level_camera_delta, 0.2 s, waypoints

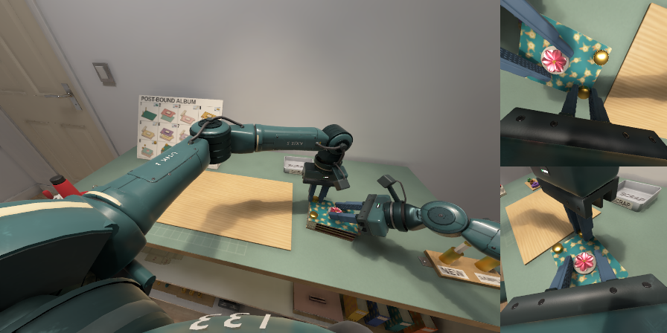R 258 397 323, -60 56 56, 68 -1 74, 40. L 211 398 376, 0 100 0, -98 0 17, 21. Base. Head 29 36. Camera 455, 0 59 81, 100 0 0

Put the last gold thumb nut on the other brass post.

R500500500500500500490 L501501500500556500479 B500500500
